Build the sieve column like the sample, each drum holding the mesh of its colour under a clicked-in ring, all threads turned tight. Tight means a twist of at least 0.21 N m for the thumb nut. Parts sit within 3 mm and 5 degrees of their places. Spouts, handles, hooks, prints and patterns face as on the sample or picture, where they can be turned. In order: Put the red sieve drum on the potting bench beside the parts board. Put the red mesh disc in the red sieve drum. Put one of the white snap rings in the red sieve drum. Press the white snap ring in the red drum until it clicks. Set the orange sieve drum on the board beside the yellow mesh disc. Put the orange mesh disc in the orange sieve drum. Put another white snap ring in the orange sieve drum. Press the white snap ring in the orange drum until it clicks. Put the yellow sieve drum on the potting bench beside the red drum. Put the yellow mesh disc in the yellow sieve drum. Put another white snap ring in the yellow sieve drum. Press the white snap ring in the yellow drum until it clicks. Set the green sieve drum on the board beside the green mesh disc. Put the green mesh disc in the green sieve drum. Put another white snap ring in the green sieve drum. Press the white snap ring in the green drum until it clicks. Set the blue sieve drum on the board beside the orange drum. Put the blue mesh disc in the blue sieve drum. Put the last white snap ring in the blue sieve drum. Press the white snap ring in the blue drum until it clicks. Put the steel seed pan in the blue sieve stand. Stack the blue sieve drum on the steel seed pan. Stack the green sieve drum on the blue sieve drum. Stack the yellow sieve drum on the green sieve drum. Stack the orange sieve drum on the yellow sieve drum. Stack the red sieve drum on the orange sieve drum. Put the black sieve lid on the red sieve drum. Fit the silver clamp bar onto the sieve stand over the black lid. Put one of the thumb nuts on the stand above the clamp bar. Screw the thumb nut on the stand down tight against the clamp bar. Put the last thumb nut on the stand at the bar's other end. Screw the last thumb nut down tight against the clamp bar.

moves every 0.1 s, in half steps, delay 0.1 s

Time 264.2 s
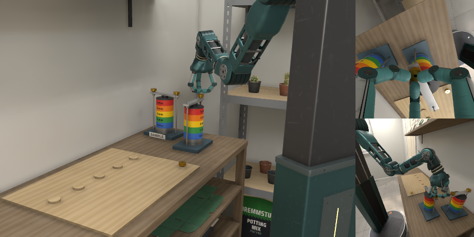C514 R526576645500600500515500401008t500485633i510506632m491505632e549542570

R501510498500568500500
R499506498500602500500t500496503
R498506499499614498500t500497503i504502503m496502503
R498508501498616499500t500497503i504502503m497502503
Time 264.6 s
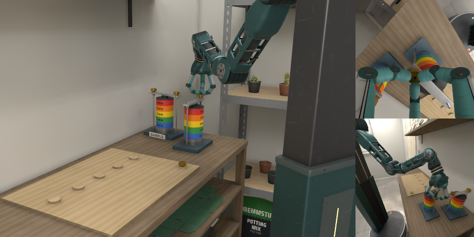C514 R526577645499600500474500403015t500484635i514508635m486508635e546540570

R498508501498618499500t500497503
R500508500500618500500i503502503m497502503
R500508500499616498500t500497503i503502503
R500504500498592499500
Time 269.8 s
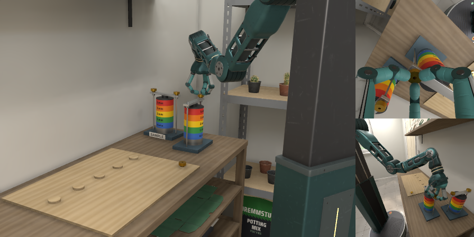C514 R526577645499600500455500411019t500483635i515509635m485509636e545540571

R498508501499616498500t500499502i501500502
R498508501499616498500
R499508502498610499500m500500502
R501500502498570499500t500499502
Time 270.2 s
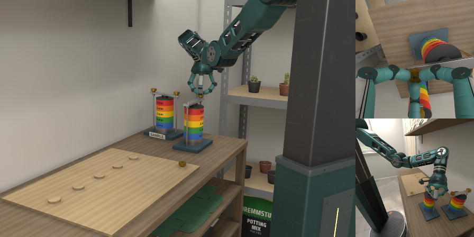C514 R526577645499600501404499473018t500483636i515509636m485509636e538528579

R500492500499522498500
R498492501499460498500m499501501
R499494498500414500500
R503498497500390500500t500500499i500500499m500500499
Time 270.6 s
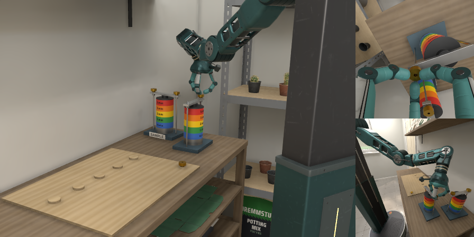C514 R526576645500600500404500473020t500482637i516509637m485509638e537524582

R503498497500384500500
R502500499500384500500
R500502500500386500500
R501502502500386500500
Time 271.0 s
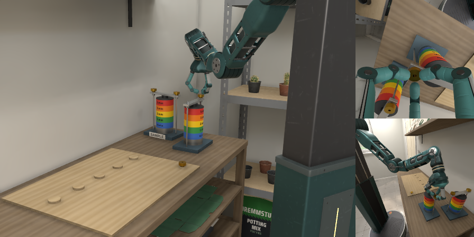C514 R526575645499600499455499411019t500482636i515509636m485509637e543537573

R502502501502394499500
R502508499502430501500
R501516498501480502500
R499514498498542501500
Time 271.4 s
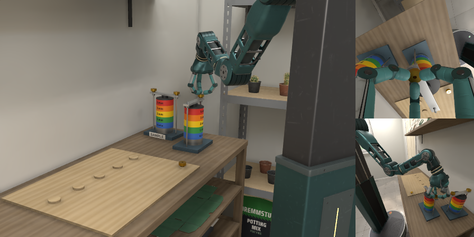C514 R526576645500600500514500401019t500482636i515509636m485509636e549542569

R499510498498590499500
R500510500498612499500
R500510500499618498500i500500501
R500510500499618498500
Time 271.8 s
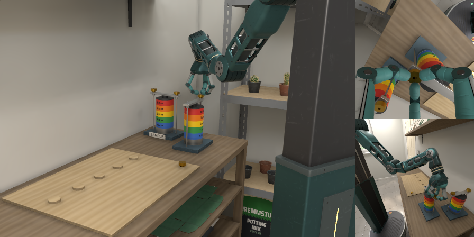C514 R526577645499600500455500411019t500482635i515509636m485509636e545539571

R498510501498618499500t500500502
R498510501498618499500i500500502m499501502
R499508502499610498500
R501498502499572496500
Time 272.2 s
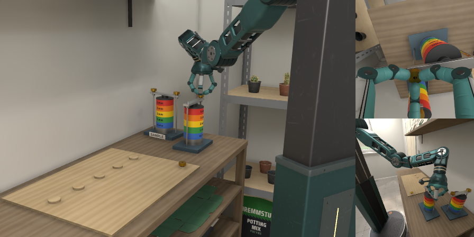C514 R526577645498600500404499472018t500482637i515508635m485508635e538528580

R501490502499522498500m498501502
R500492500499462498500i501501502
R501496498500414500500t500500499i501500500
R503498495500390500500i500500499m500500499
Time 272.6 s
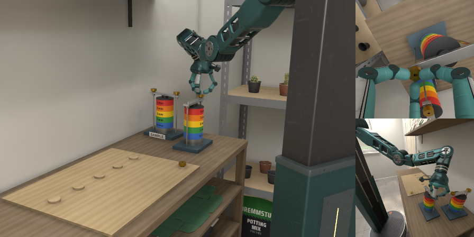C514 R526576645499600500404499473020t500482637i515509638m484509637e537524582

R503496497502386499500t500500499
R502498499502386499500
R502502501500384500500
R501502502500384500500
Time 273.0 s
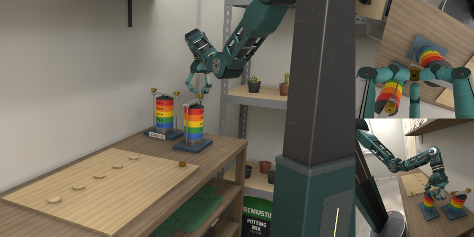C514 R526575645499600500454499411019t500482636i515509637m484509636e543537573

R502502501502394499500
R502508499502432499500
R501516498500480500500
R499514498498542501500
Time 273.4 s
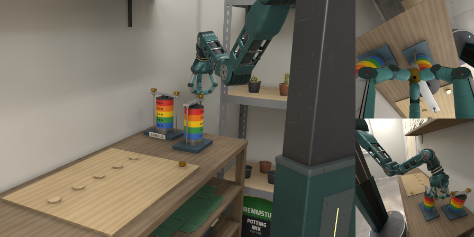C514 R526576645500600500514500401019t500482636i515509636m484509636e549542569

R499510498498588501500
R498510499498612501500m500500501
R498510501499618498500
R498510501499618498500
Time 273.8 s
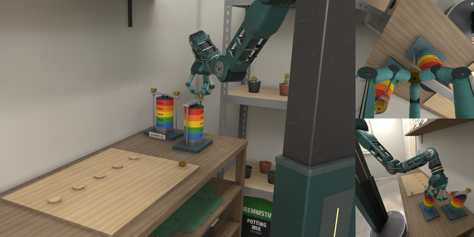C514 R526577645499600500455499411019t500483635i515509635m485509636e545540571

R498508501499618498500t500499502i501501502
R499508502498618499500
R499508502498612499500m500500502
R500500500499572496500
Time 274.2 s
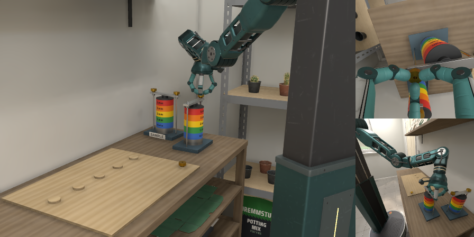C514 R526577645498600500404499472018t500483635i515509636m485509636e539528579

R500492500499522496500t500499503
R500492500499460498500t500499502m499501501
R500494500500414500500
R503498495500390500500t500500499i500500499m500500499
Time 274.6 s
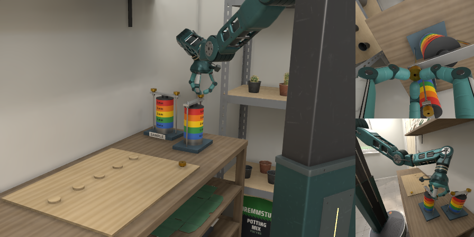C514 R526576645499600500404499472020t500482638i516509637m485509637e537523582

R503498497500386500500m500500499
R504500499502386499500
R502500501502386499500
R500500500500386500500
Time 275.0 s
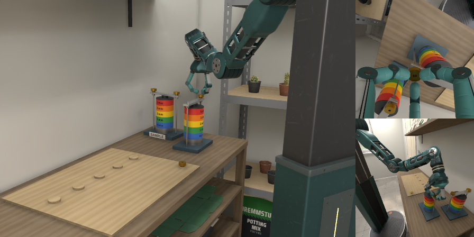C514 R526575645499600500454500411020t500482637i516509636m485509637e543537573

R502500499500392500500
R502500499502432499500
R502500499502474499500
R500500500500496500500
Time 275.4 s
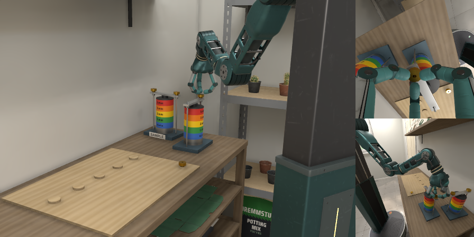C514 R526575645500600501514501401020t500482637i516509636m485509637e549542569

hold
R498502501
R500510500
R499518498498508501500
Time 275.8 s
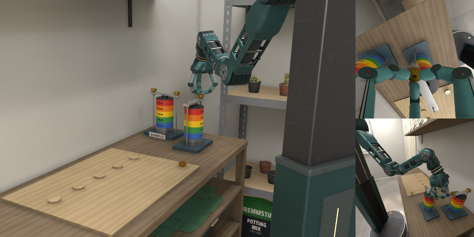C514 R526576645500600500515500401020t500482637i516509636m485509637e549542569

R499514498498546501500
R499510498498588501500i500500501
R498510501498610499500t500501499
R498510501498616499500
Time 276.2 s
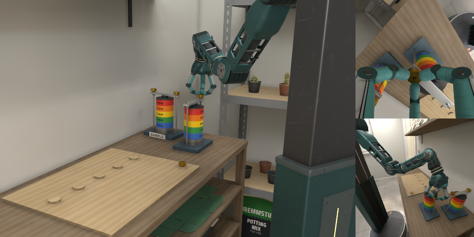C514 R526577645499600499464499407019t500481637i515509635m485509635e545539571

R498508501499616498500m499500502
R498508501499618498500t500502499i501500502
R498508501499616498500
R499506502499610496500
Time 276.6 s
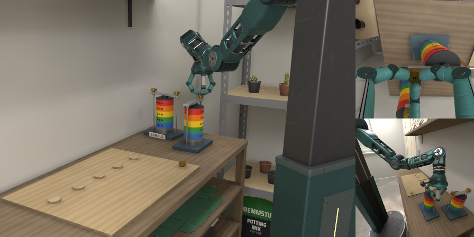C514 R526577645498600500411499454019t500481637i515509635m485509635e540532577

R501498502497570497500i501501503
R501492502498522499500m498501503
R498492501500460500500t500502499
R499494498500414500500t500501500m499500500
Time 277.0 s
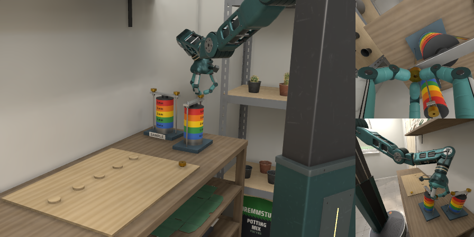C514 R526576645499600500401499489020t500483636i516509638m484509638e537521584

R501498496500390500500t500499501i499500499m501500499
R501498498500386500500
R502500499502386499500
R502500501502384499500i500500499
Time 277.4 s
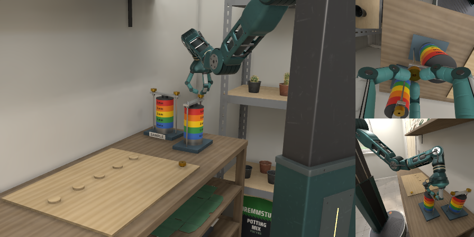C514 R526575645500600499437499422019t500482637i516509637m484509637e541534575

R502502501500384500500
R502502501501394502500
R502508499501432502500
R501516498500480500500
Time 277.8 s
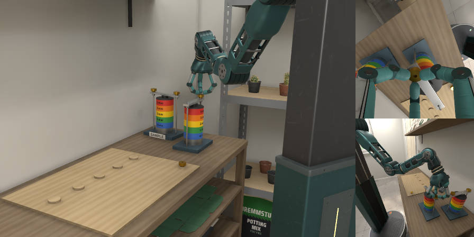C514 R526576645500600500509500400019t500482637i516509637m484509637e548541570

R499514498500542500500
R499512498498590501500
R499512498498612499500
R500510500498618499500
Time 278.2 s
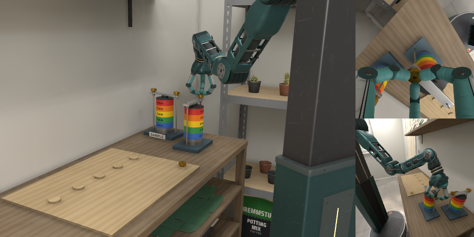C514 R526577645499600500474500403019t500482636i515509636m485509636e547541570

R498510501498618499500i500500501
R498510501498618499500
R498510501499618496500m499501501
R500508500499610496500t500499502
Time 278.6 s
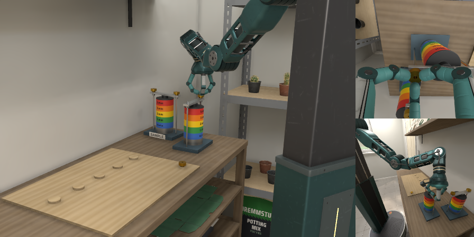C514 R526577645498600500411498454018t500483635i515509636m486508636e540531577

R500500500499572496500m498501501
R500492500498522499500i500500502
R500492500498462501500
R501494498500414500500i501500500
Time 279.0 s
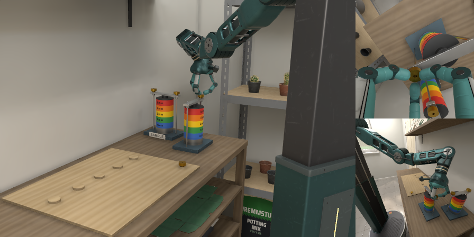C514 R526576645499600499401499488020t500482637i515509637m484509637e537521584

R501498496502390499500t500500499i500500499m501500500
R501498498502386499500
R502500499502386499500
R502500499500386500500
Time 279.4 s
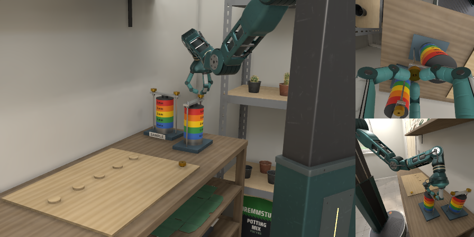C514 R526576645499600499437499422019t500482636i515509637m484509637e541534575

R502502499500386500500
R502502501502394499500
R502508499502432499500
R502516499501480502500
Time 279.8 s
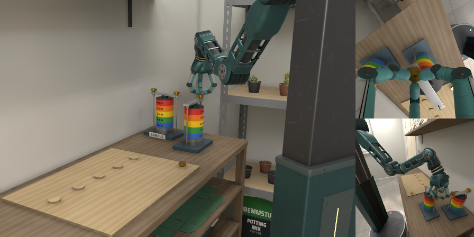C514 R526576645500600500509500400019t500482636i515509636m485509636e548542570

R499514498498540501500
R499510498498588499500
R498510501498612499500
R498510501500618500500t500500501
